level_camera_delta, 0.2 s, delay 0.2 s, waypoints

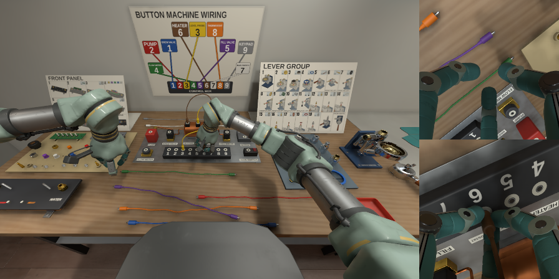R -27 502 494, -19 96 21, -61 -28 74, 6, tips 0 -14 144, 6 7 143, -6 7 143. L -327 409 313, -29 96 3, -95 -29 10, 23, tips 0 20 147, 17 -10 146, -17 -10 146. Base. Head 0 42. Camera 548, 0 68 74, 100 0 0

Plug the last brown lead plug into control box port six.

R499498502501500501503t500519490i479486483m520485484 L499501501500500500500t500500500i500500500m501500500 B500500500
